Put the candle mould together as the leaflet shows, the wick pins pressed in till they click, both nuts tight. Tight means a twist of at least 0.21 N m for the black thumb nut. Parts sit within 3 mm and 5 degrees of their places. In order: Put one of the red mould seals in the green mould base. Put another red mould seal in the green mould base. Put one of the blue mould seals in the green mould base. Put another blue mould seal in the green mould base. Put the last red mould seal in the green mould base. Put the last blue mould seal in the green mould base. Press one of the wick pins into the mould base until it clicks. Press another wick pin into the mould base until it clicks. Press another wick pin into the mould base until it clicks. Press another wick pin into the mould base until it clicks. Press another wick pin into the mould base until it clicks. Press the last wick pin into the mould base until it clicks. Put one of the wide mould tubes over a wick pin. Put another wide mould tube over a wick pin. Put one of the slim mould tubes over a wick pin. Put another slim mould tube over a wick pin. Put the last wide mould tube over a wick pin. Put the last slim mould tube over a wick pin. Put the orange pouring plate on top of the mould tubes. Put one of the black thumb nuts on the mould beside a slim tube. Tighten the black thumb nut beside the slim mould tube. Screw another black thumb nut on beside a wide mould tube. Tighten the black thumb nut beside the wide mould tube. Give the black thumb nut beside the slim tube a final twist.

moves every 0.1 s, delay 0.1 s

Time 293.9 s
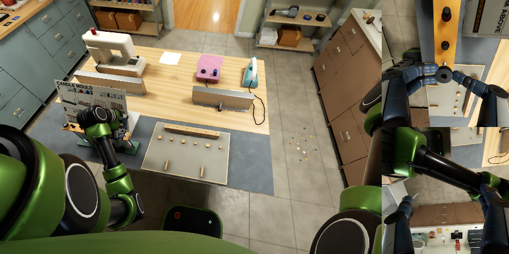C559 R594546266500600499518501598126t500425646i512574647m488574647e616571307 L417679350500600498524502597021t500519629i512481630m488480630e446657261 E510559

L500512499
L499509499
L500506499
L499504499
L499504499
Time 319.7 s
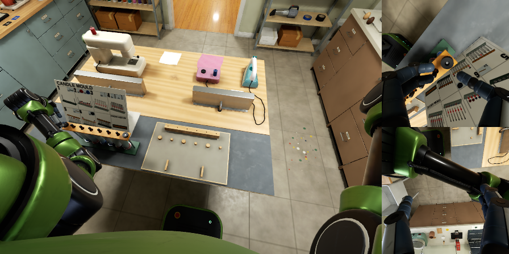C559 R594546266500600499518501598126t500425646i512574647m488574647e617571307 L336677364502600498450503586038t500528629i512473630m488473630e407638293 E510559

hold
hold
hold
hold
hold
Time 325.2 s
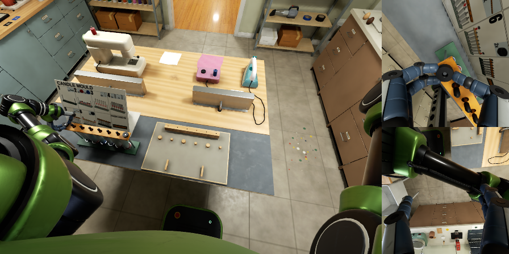C559 R594546267500600499518501598126t500425646i512574647m488574647e617571307 L336687365499600499573501568018t500519627i512481630m488487629e392623300 E510559

L500498501500508500500
L500498501500507500500
hold
hold
hold
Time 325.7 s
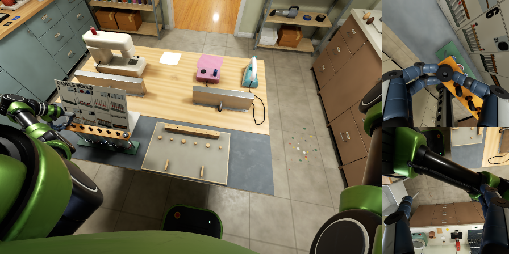C559 R594546267500600499518501598126t500425646i512574647m488574647e617571307 L336687364499600500579501561018t500519627i512481630m488487629e390621301 E510559

L500497502t500490495i500514493m500508496
Lt500496498i500505498m500503499
L500497502500497500500t500501500i500499500m500499500
L500498502500491500500t500502500i500498500m500498500
L499498502500471501500t500503500i500498500m500498500
L499498501499450501500t500500499i500501499m500501499
L500499500499434500500t500505500i500496500m500495499
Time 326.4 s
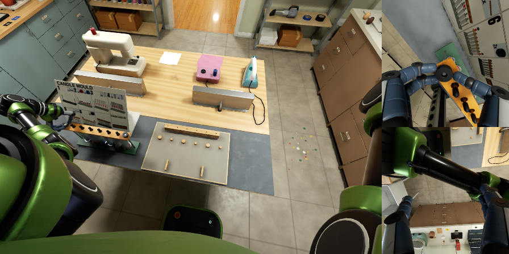C559 R594546267500600499518501598126t500425646i512574647m488574647e617571307 L336686365499600499566501575025t500522627i512478631m488482630e392623299 E510559

L501498499500428499500t500503501i500498500m500493499
L501499499501426500500t500502501m500494499
L501499499501429501500t500498502i500504500m500503501
L501499500501444501500i500505500m500504501
L501499500501462501500t500496501
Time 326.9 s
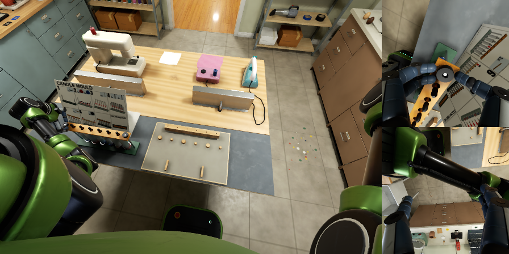C559 R594546266500600499518501598126t500425646i512574647m488574647e617571307 L336686364501600498471503596029t500524629i512478630m488478630e404637292 E510559

L500499500501480501500t500496500i500505500m500505500
L500500499t500498500i500500501m500505500
Lt500501500m500505500
Lt500496498i500503499m500502499
Lt500488494i500509496m500507496
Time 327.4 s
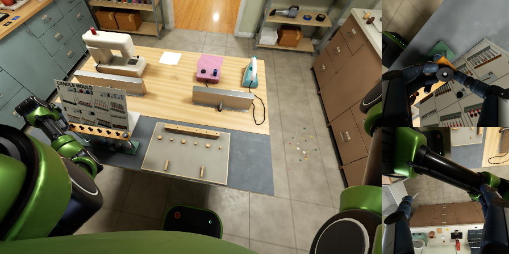C559 R594546266500600499518501598126t500425646i512574647m488574647e617571307 L336686365501600499448501585024t500522630i512480631m488483631e408639292 E510559

Lt500482489i500514493m500511494
Lt500486492i500511495m500509495
L500499498500501500500m500509496
L501498498500507500500
L501498498500514500500
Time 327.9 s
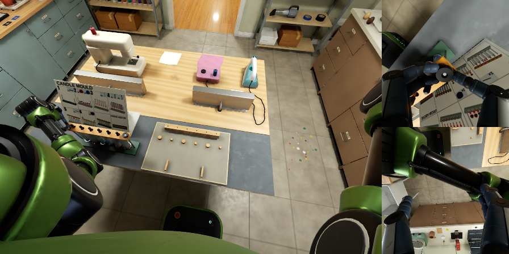C559 R594546266500600499518501598126t500425646i512574647m488574647e617571307 L336686365501600499449502586020t500519628i512481630m488484630e408639292 E510559

L501498498500520500500t500486493i500512495m500510496
L501498498501522500500t500485492i500514494m500511495
L501498498501523500500t500483490i500515493m500512494
L500498499501522500500t500482489i500516492m500513493
L500498499500518500500
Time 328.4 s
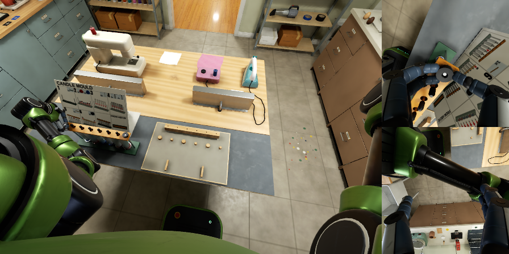C559 R594546266500600499518501598126t500425646i512574647m488574647e617571307 L336686365501600498475502597019t500519628i512482630m488484630e406638292 E510559

L500498499501514500500
L500498499501510500500
L500498499501509500500
L500498499500508500500
L500498499500508500500
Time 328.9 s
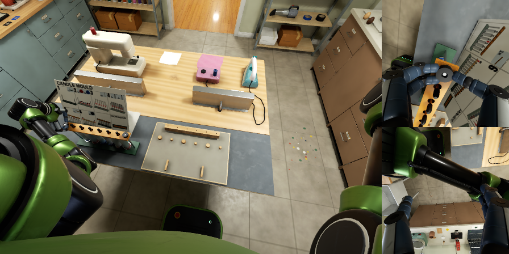C559 R594546266500600499518501598126t500425646i512574647m488574647e617571307 L336686365500600499492501600019t500519628i512481630m488484630e403636292 E510559

L500498499500508500500
L500498499501508500500
L500498499501509500500
L500499499500500500500
hold
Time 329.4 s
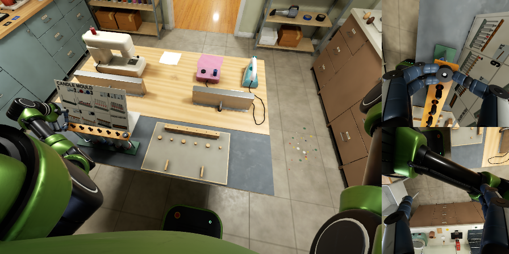C559 R594546266500600499518501598126t500425646i512574647m488574647e617571307 L336686365500600499503501600019t500519628i512481630m488484630e402635293 E510559

hold
hold
hold
L500499499500507500500
L500498499500513500500
L500498499500513500500
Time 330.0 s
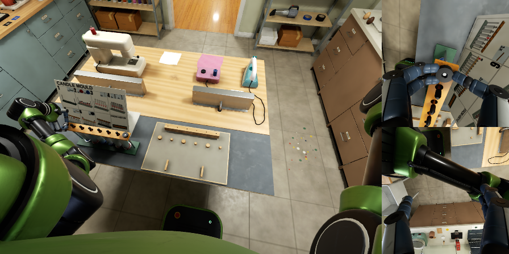C559 R594546266500600499518501598126t500425646i512574647m488574647e617571307 L336686365500600498500502600019t500519628i512482630m488484630e402635293 E510559

hold
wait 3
Lt500491495i500509496m500507497
Lt500499500i500501500m500501500
Lt500501500i500499500m500499500
Lt500502500i500498500m500497500
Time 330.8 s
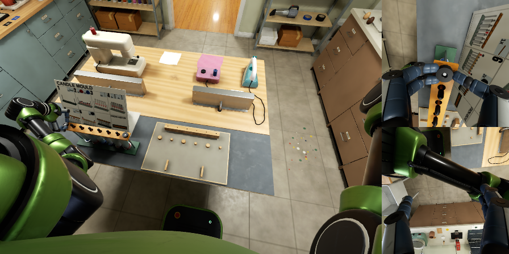C559 R594546266500600499518501598126t500425646i512574647m488574647e617571307 L336686365500600498511502599021t500520629i512480631m488483630e401634293 E510559

Lt500503499i500497499m500496499
L500497499t500507500i500493500m500491500
L500493499t500508500i500494500m500490500
L501486498t500504501i500496500m500494501
L502478497t500509505i500491504m500490504
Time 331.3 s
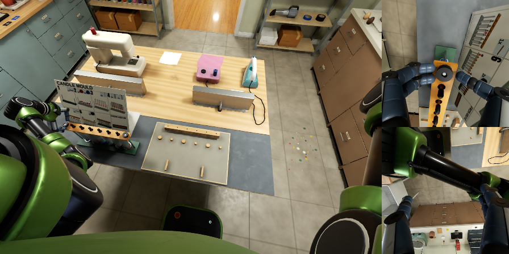C559 R594546266500600499518501598126t500425646i512574647m488574647e617571307 L336685365500600498512502599037t500528629i512474631m488474630e401634293 E510559

L503471493t500516515i500483515m500484515
L505465484t500520515i500478515m500479515
L507462473t500526511i500478510m500478510
L510461461i500481503m500481503
L512463451t500514501i500486501m500486501
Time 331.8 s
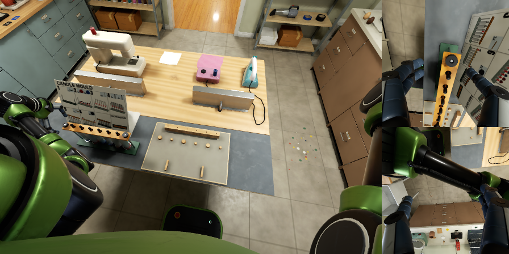C559 R594546266500600499518501598126t500425646i512574647m488574647e617571307 L337672359499600499512501599089t500554645i512448646m488448646e401635291 E510559

L514469445
L514477442
L513490447
L511501455
L508510467
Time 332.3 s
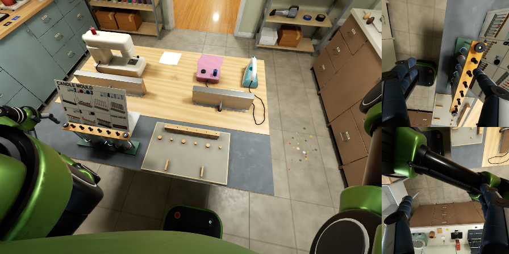C559 R594546266500600499518501598126t500425646i512574647m488574647e617571307 L342662338499600499512501599109t500563646i512437647m488437647e406643281 E510559

L505514479
L503511489
L501506495
hold
hold
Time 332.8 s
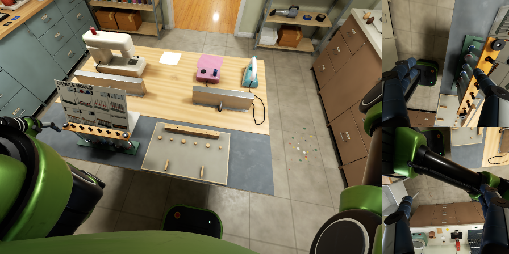C559 R594546267500600499518501598126t500425646i512574647m488574647e617571307 L344666331500600498512502599110t500564646i512437647m488437647e410646276 E510559

hold
hold
hold
hold
hold
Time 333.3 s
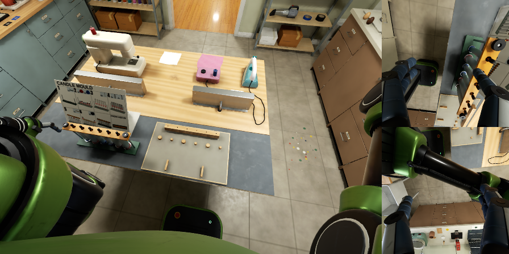C559 R594546266500600499518501598126t500425646i512574647m488574647e617571307 L344666331500600498512502599110t500564646i512437647m488437647e410646276 E510559

hold
hold
hold
hold
hold
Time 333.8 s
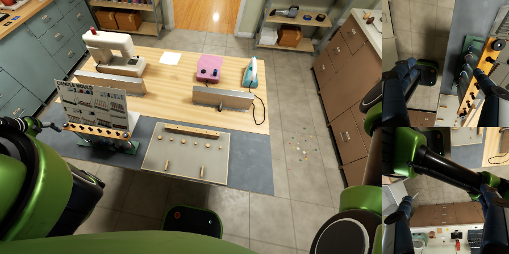C559 R594546266500600499518501598126t500425646i512574647m488574647e617571307 L344666331500600498512502599110t500564646i512437647m488437647e410646276 E510559

done
